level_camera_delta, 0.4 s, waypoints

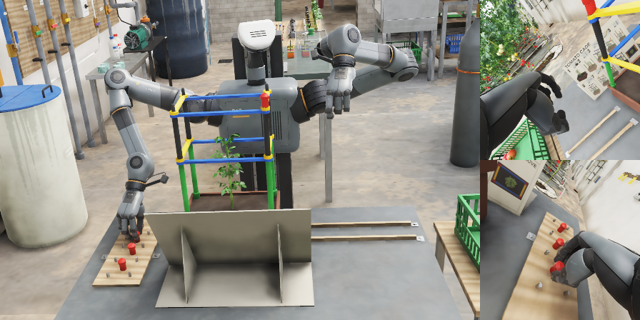R -402 871 1447, -1 100 -5, -32 -5 -95, 19, tips 16 28 124, 25 62 126, 6 63 125, -13 40 67. L 228 510 1404, 1 100 0, 27 0 96, 14, tips 17 -25 107, 26 -68 109, 6 -43 75, -13 -40 67. Base. Camera 910, -3 40 91, 100 8 0

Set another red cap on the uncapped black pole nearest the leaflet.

R500500500500500500483t502519494i499489496m500493497r500500497 L500500500500500500501t500500500i500500500m500500499r500500500 B500500500
